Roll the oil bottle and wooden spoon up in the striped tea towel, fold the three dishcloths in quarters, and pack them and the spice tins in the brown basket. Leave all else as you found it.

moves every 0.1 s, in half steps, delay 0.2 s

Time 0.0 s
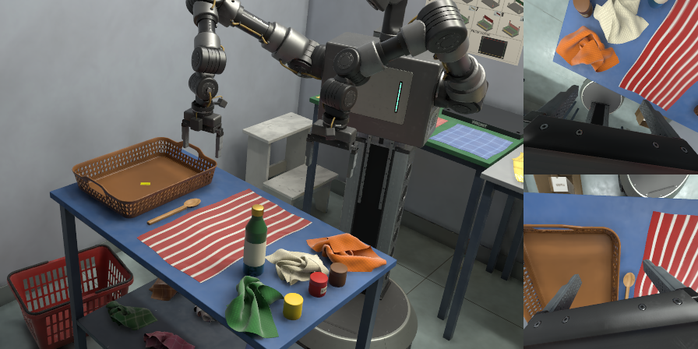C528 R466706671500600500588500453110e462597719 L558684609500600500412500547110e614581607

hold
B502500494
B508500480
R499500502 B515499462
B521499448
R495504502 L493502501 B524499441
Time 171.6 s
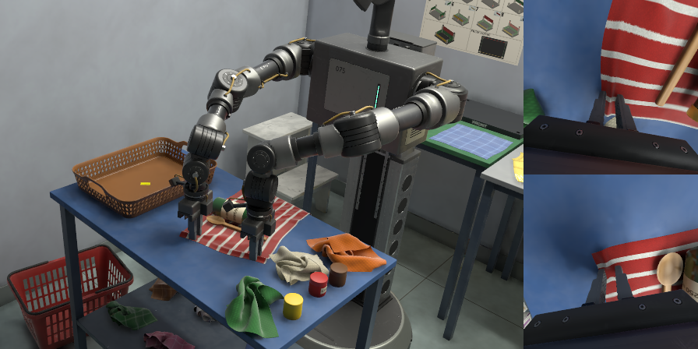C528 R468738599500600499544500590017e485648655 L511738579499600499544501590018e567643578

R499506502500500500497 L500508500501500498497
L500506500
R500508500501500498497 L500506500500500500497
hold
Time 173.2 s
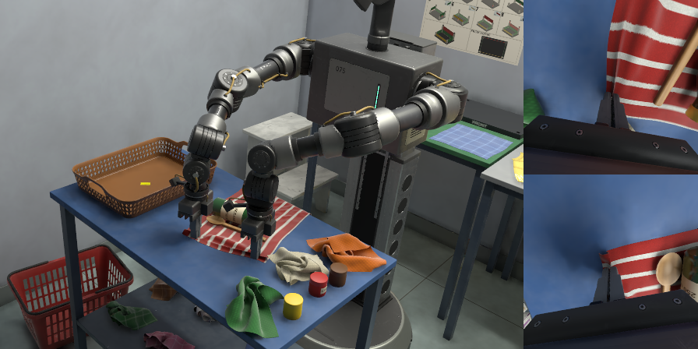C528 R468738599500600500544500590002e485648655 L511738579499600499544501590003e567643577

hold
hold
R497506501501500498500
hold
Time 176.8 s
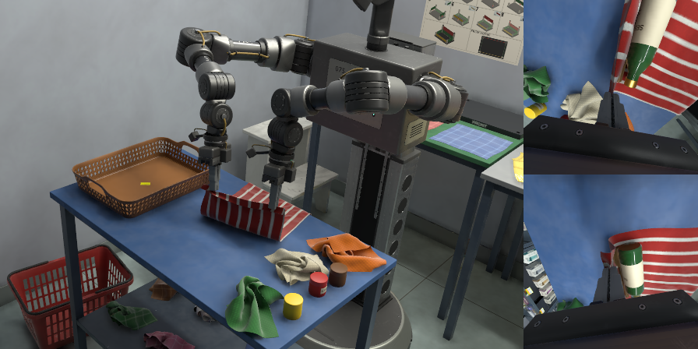C528 R479712622502597477543520588001e457629693 L521712601492598482544519588002e569617580

R502502505 L503502506497500501500
R506504514496500500500 L506506514495500502500
R510508519493500501500 L508508518494500503500
R509508521492500502500 L511508522494500503500
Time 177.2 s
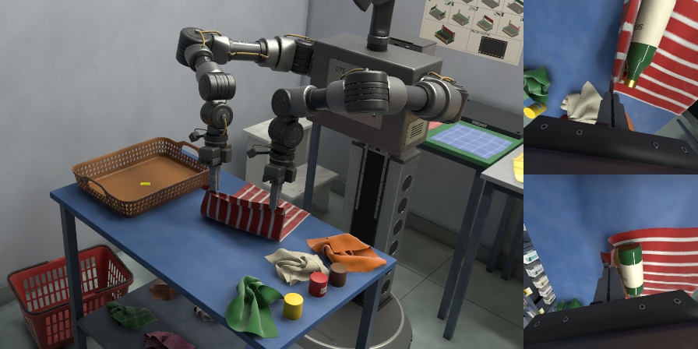C528 R480713623502597477543520588001e456629693 L522713602492598481543520588002e569617580

R511508522492500502500 L511508522494500503500
R511508522491500500500 L511508522494500503500e485488524
R511508522491498500500 L511508522494500503500e482484529
R511508522493498501500 L511506522492500502500e482486529
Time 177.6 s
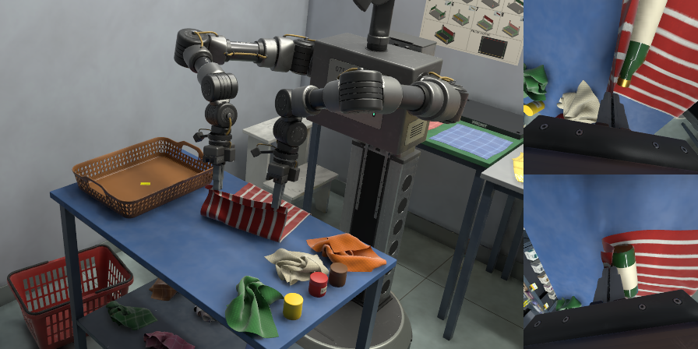C528 R482714627501596471543526586001e454631698 L524715607489597477543525587002e566618583

R510508519493500501500 L510508519494500503500e484494525
R507510513493500501500 L508510511495500502500e487500520
R505510507494498499500 L505510507495500502500
R503510506494498499500 L505510507495500502500
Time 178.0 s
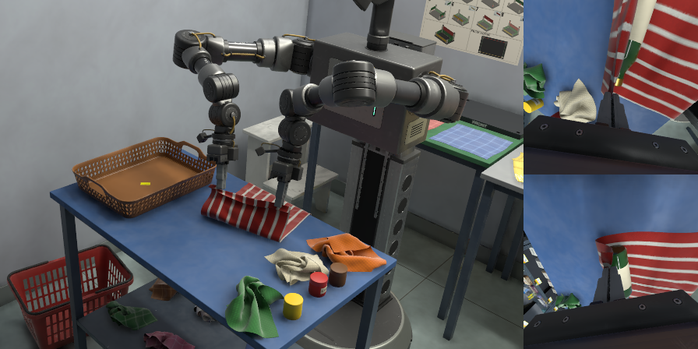C528 R484716632501594465543531585001e452634704 L526716611487595472542531585002e563615589

R502510508493500501500 L502510508495500502500
R504510509495500502500 L502510508495500502500
R505510507495498502500 L505510507495500504500
R505510507494498499500 L506510506495500504500
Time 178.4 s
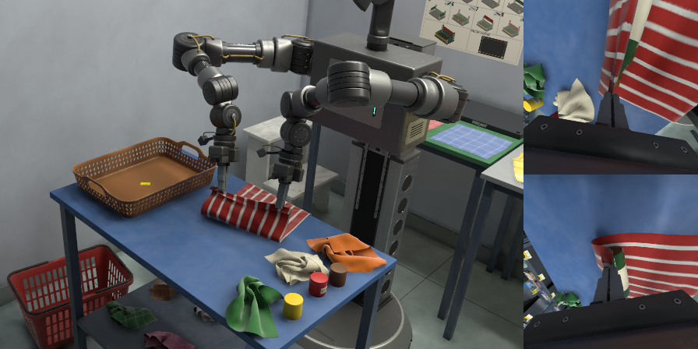C528 R485719633501592461542535584001e451637708 L527719612486594469542535584002e560616592

R505510507494500499500 L505512507495500502500
R502510508493500501500 L504512509495500502500
R502510508493498501500 L504508509495500502500
R506506510 L506504510496500503500
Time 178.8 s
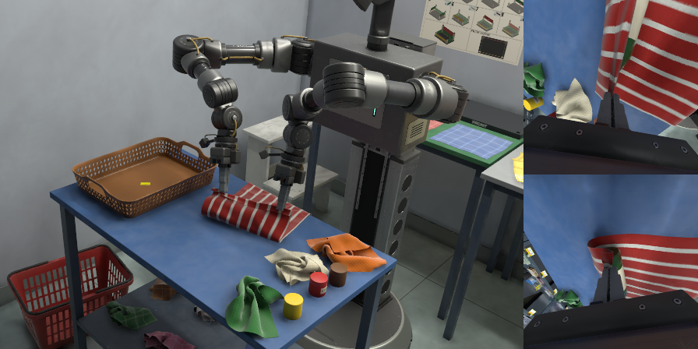C528 R486721635501590457541539582001e450640712 L528721614484592465541539583002e558618595

R505502512496498498500 L506502510
R506500510 L506502510497500501500
R508500511496500498500 L505502512
R507502513496500498500 L505502512497500501500
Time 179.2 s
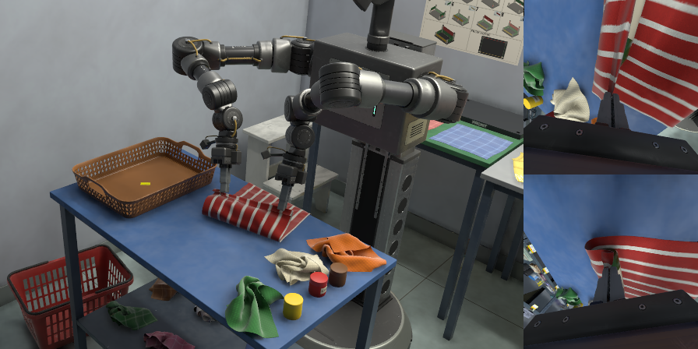C528 R487722637503589454540541582001e449643716 L529722616482591463540541582002e556620598

R505502512496498498500 L508500511
R505502512496498498500 L508500511497500501500
R504500509496498498500 L504500509
hold
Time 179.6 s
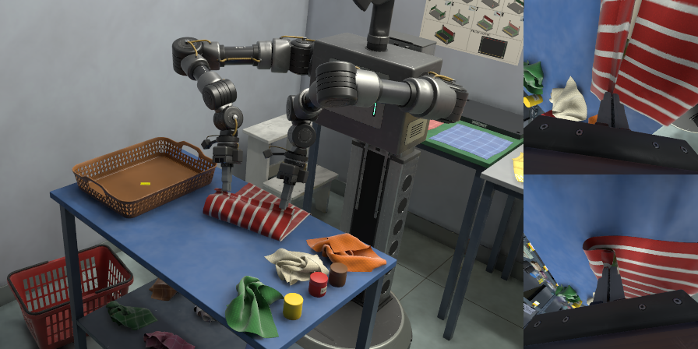C528 R488722639504587452540543581001e449644720 L530722619482590462540543581002e554620601

R502500501
hold
hold
hold
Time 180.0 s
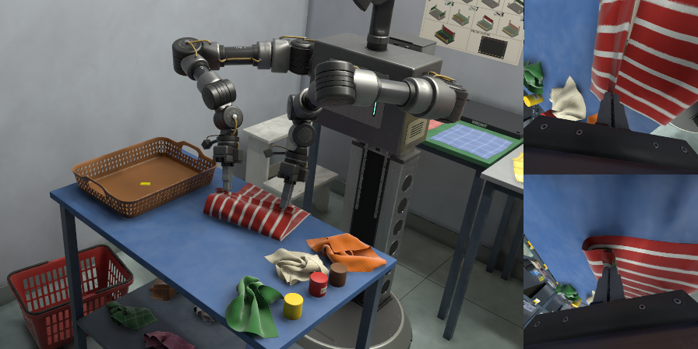C528 R489723640505587451540543581001e449645722 L530722620482590461540543581002e554620603

L502500501500500500532
L500502500
hold
hold
L502500501
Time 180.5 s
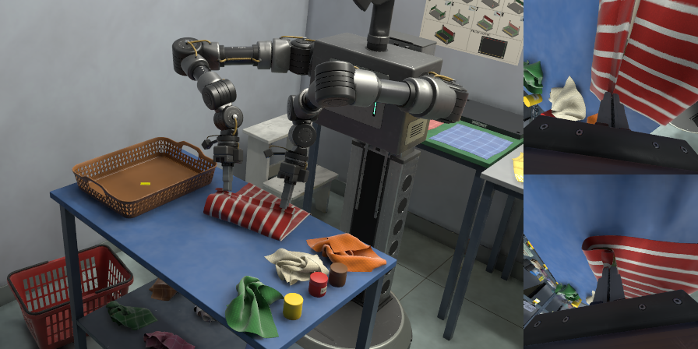C528 R489723640505587451540543581001e449645722 L530723620482590461540543581009e554620603

hold
hold
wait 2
L501490503504500502500
L502480508508502502500
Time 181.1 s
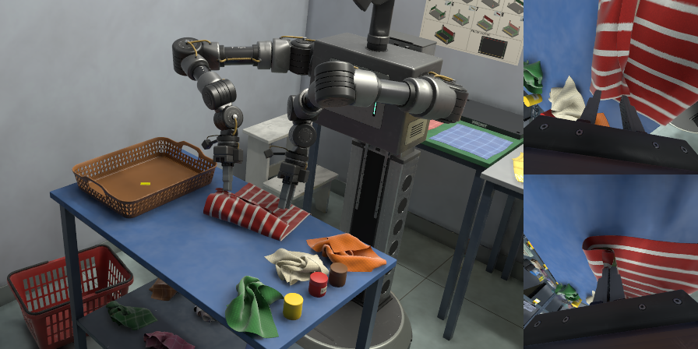C528 R489723640505587451540543581001e449645722 L531723620482590461540543581034e553621603

L503476511510504503500
L505478512511504501500
L505478512511502501500
L504478509511502501500
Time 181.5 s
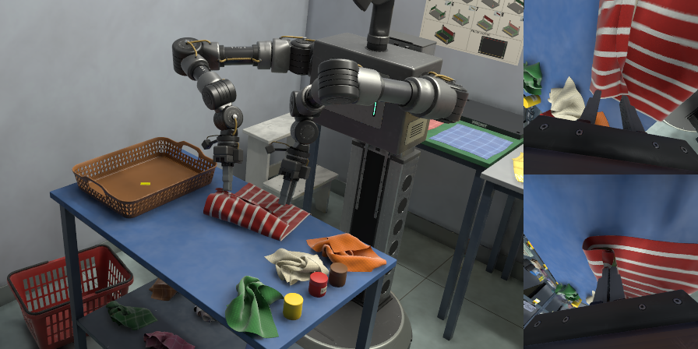C528 R489723640505587451540543581001e449645722 L531719621480592465541540582034e556618600

L502486505508502502500
hold
hold
L499500502
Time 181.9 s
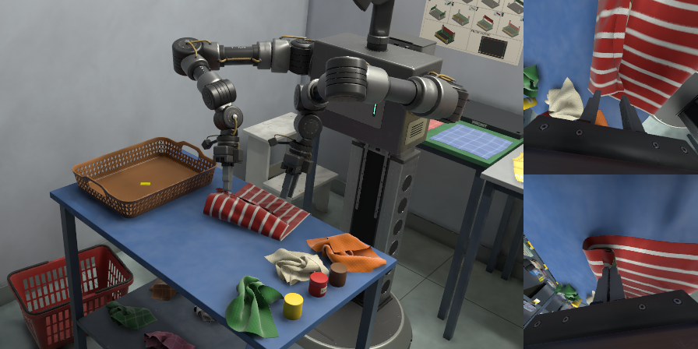C528 R489723640505587451540543581001e449645722 L532715623478594472542534584034e559615595

hold
hold
L487504495513500498540e517504468
L471508491527498496540e536518433
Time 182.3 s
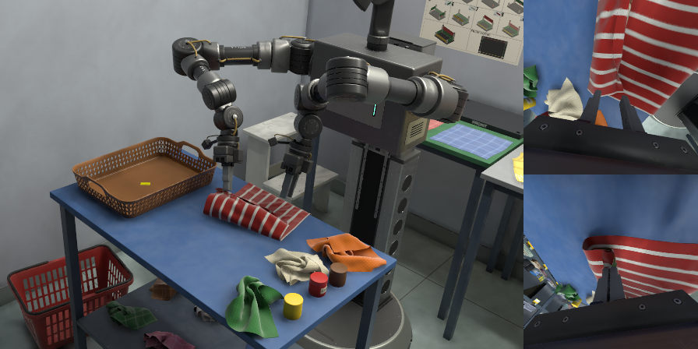C528 R488723640505587451540543581001e449645722 L531715623478594473542534584034e559615595

L464510487533498497540e544528422
L465510486535500498532e543532432
L464508487534500500500
L463506489532500499500
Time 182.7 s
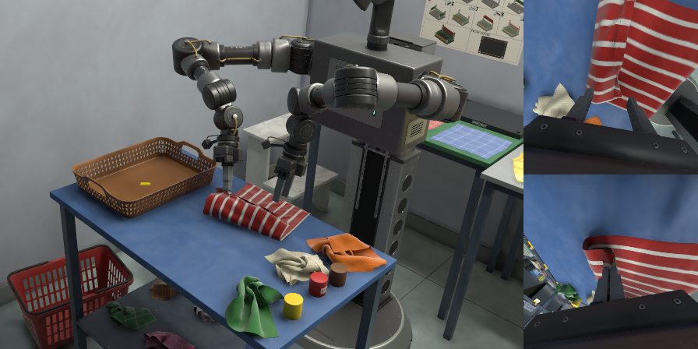C528 R489723640505587451540543581001e449645722 L526717622480597487541520589067e565618585

L463506489533500497500
L463508489535500498500
L464508487534500500500
L464506487532500499500
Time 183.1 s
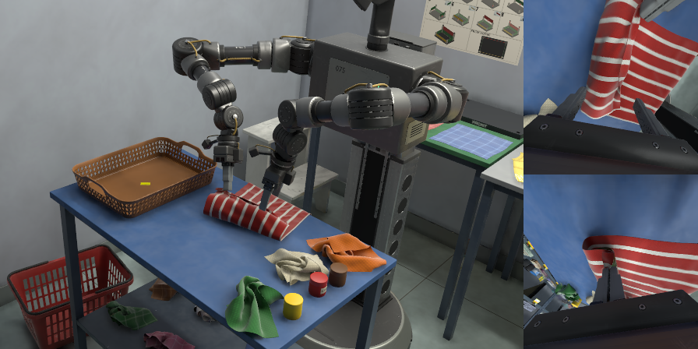C528 R489722640505587451540544581001e449645722 L518718619482598512542497591084e573625574

L463504489532500499500
L466504491530500498500
L478510495521500500500
L489514503
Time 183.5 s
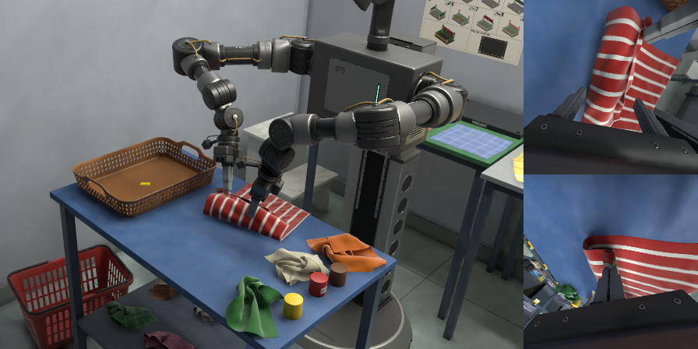C528 R489722640505587451540543581001e449645722 L510720617483592536542474587084e576634569

L498518508
L500516509
L498518508
L496516507
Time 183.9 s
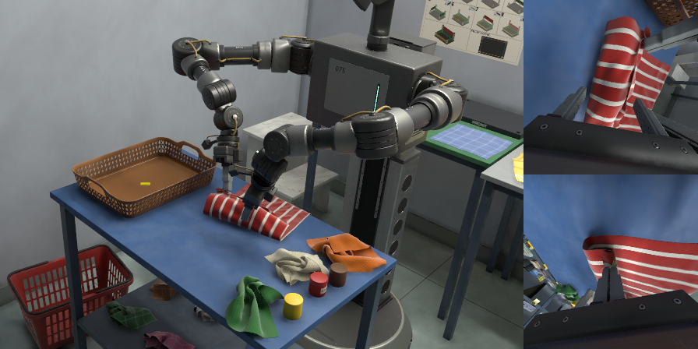C528 R489723640505587451540543581001e449645722 L507723617483588544542466584084e576639569

L498510504
hold
L502500501
hold
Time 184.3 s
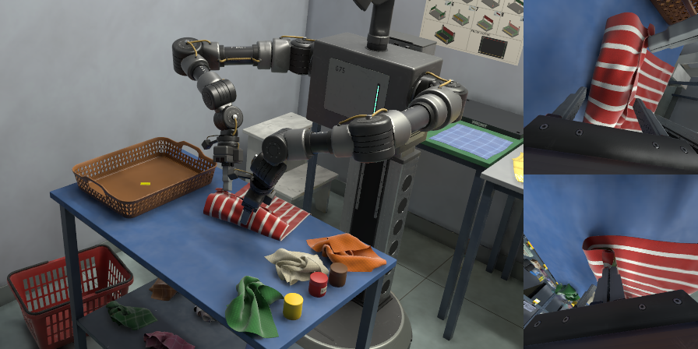C528 R488723640505587451540543581001e449645722 L507726618483588544542466584084e575641570

hold
L498504504
L496510507
L498514508
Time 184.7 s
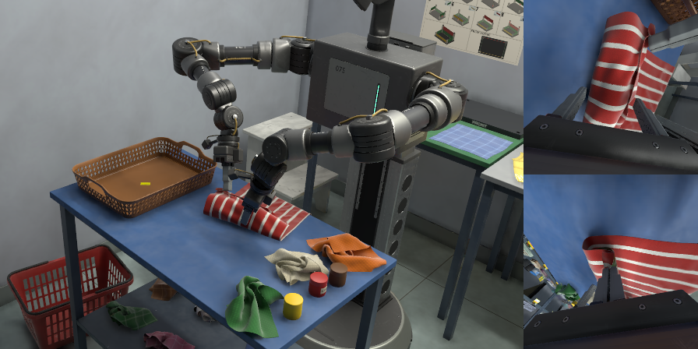C528 R489723640505587451540543581001e449645722 L507726618483588544542466584084e575641570

L498514508
L498514508
L496514507
L496514507
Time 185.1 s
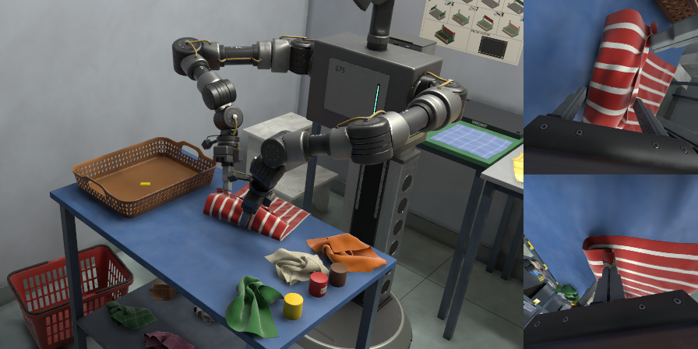C528 R489723640505587451540543581001e449645722 L506728620483588544542466584084e574643571

L498512508
L500508504
hold
hold
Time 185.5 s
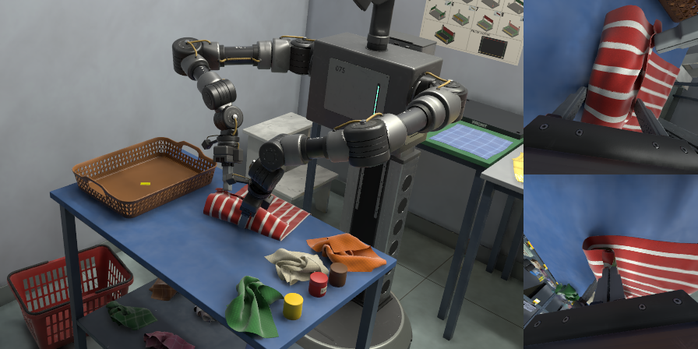C528 R489723640505587451540543581001e449645722 L506731621483588544542466584084e572646572

hold
L500498500500500500490
L500498500500500500490
L500500500500500500490
L500500500500500500490
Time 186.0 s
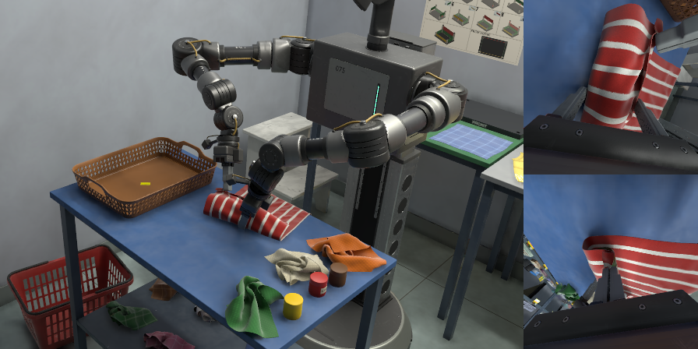C528 R489723640505587451540543581001e449645722 L506732621483588544542466584084e572646572

L502500501500500500490
L500500500500500500490
L504504502501500498490
L504504505501500498490
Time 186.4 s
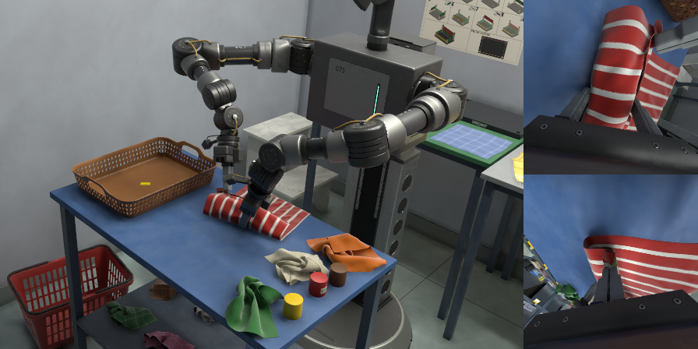C528 R489722640505587451540543581001e449645722 L505731621483588544542466584071e572646572

L504504505501500498490
hold
hold
hold
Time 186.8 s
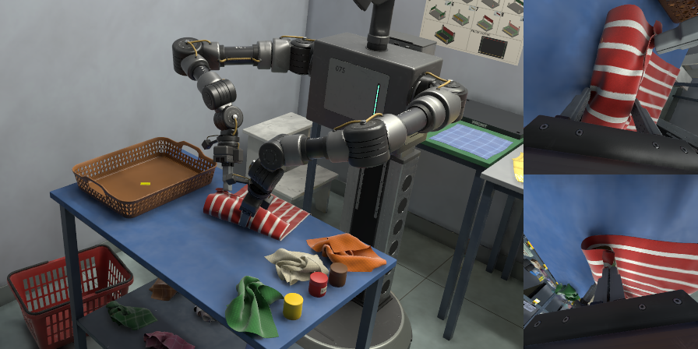C528 R489723640505587451540543581001e449645722 L505731621483588544541466584070e572646572

R498500499500500500532
R498502499
R500502500
R502498501
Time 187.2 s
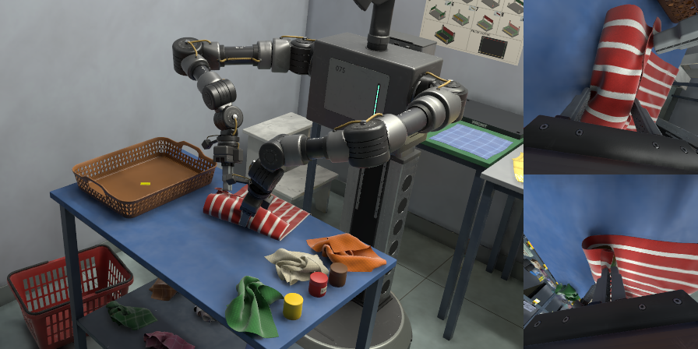C528 R488723640505587451540543581011e449645722 L506731621484588545541465584070e572646572

R503486506e499482502
R505472512
R506466514
R506470514
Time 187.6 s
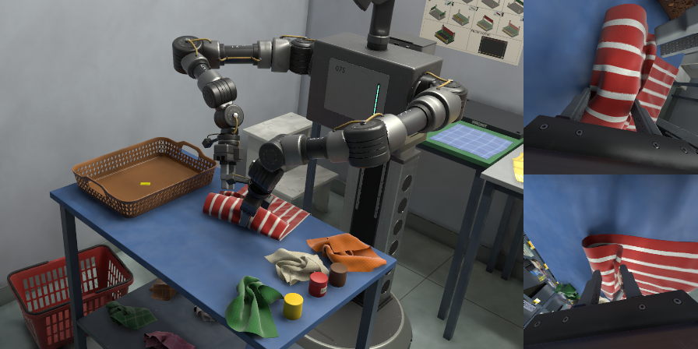C528 R489721641505587451540544581033e449644722 L505731621483588544541465584070e572646572

R504482509
hold
hold
hold
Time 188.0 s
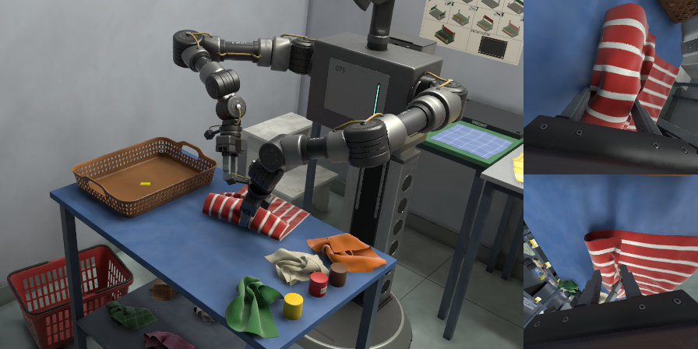C528 R490715644505587451540544581033e449639724 L505731621483588544541465584070e572646572

hold
R499504497509500496540 L501506503488500505500e496488503
R497506494516500491540 L503506506478500511500
R496506491519500490540 L503506506473500513500
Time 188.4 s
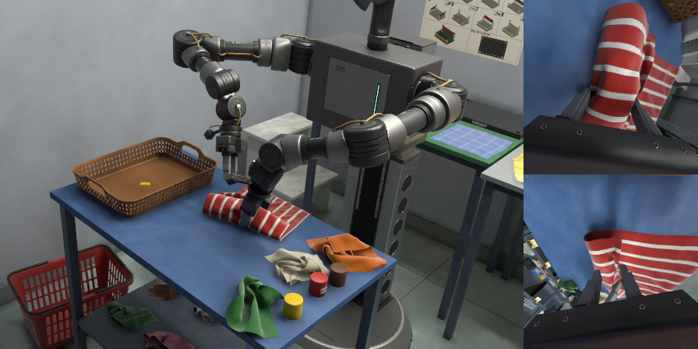C528 R490716644505587451540543581033e449639724 L506731621483588544541466585070e572646572

R498506492519500490540 L503506504474500511500
R497508494520500488529 L503504504474500511500
R495508493520500488500 L503502504475500512500
R495506493519500490500 L503502506475502512500
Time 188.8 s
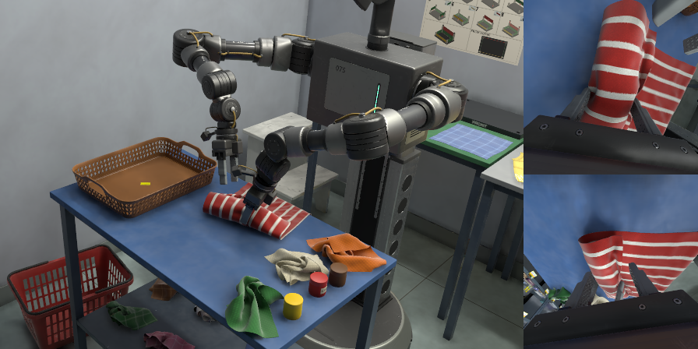C528 R489717642512592464543528586070e449637718 L506732623475593527544486589070e571642573

R497504494519500490500 L504500505475500512500
R497504494519500490500 L507500508476500510500e477482526
R498504495519500490500 L510500519479502509500
R499504497517500489500 L509498516478502511500
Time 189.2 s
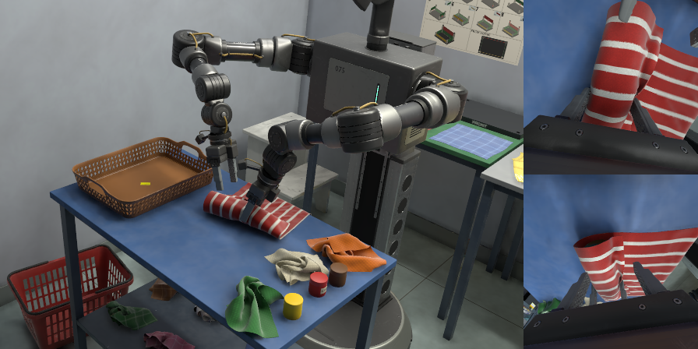C528 R488719640521595478545511589078e450635711 L506732622466594508543508590070e568639576

R498504495519500490500 L511500517476500510500
R498506495519500490500 L509500516476500510500
R498504495519500490500e514494457 L508500511476500510500
R498504495519500490500 L507500513479500509500
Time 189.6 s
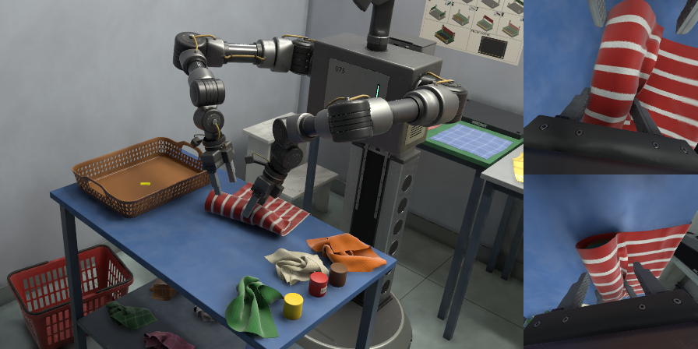C528 R488720639528596492545494589078e452635703 L507731624458590492542527586070e563636583

R497502494519500490500 L506500510478500511500
R497504494519500490500 L506500510478500511500e469508554
R497506494519500490500 L505500507476500510500e469514558
R497504494520500488500e524494447 L503500506475500512500
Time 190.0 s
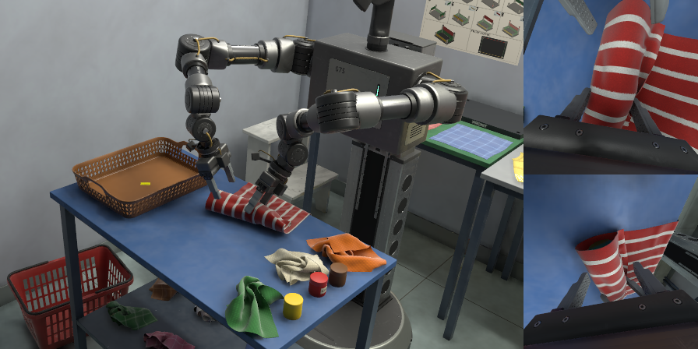C528 R487720638536593505544478587078e456634693 L508731626450584477539545580070e556636594

R497504494517500489500e527488449 L503498506476500510500
R498500495510500494500 L502498505485502508500
hold
hold
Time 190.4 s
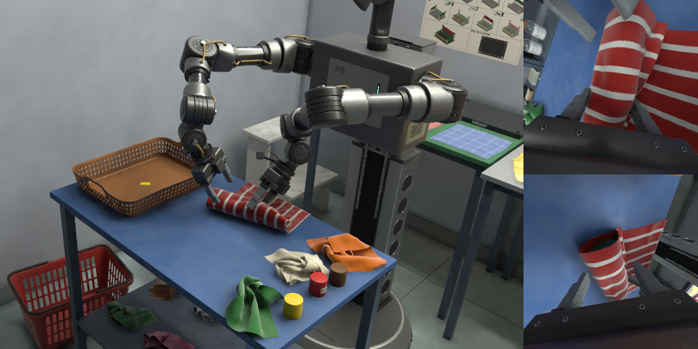C528 R486721636544588517541463583078e461633682 L509731628444575464535561571070e550638607

hold
hold
R504510502
R509520505
R511524506
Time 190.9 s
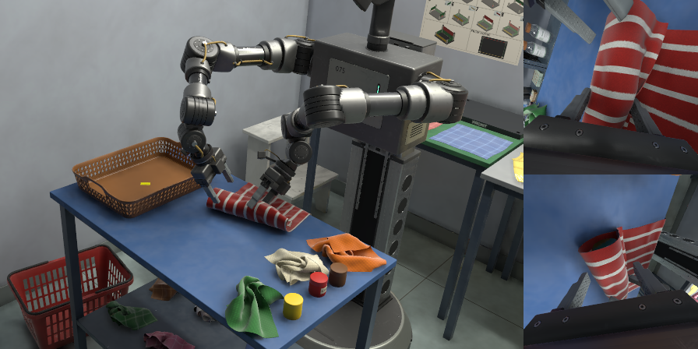C528 R486721636544588518541463583078e462633681 L509730628443574463535562570070e549638609

R512522504502500501500
R512524504
R512524507
R512522507
